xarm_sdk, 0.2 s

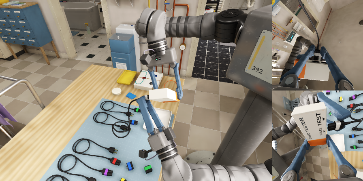R 406 -168 270, 2 44 -90, 62 -71 -34, 59. L 498 -192 269, -12 -89 45, 68 26 69, 21. Camera 706 146 662, -36 -67 -65, -85 52 -6
right.set_servo_cartesian([405.6, -168.0, 270.0, -159.3, -16.4, 34.8])
right.set_gripper_position(403)
left.set_servo_cartesian([497.7, -192.4, 269.5, 57.0, 34.8, -28.0])
left.set_gripper_position(147)

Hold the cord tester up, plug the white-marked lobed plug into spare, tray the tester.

right.set_servo_cartesian([405.6, -168.2, 270.4, -159.3, -16.5, 34.8])
right.set_gripper_position(307)
left.set_servo_cartesian([497.5, -191.4, 269.6, 55.0, 33.1, -30.5])
left.set_gripper_position(88)
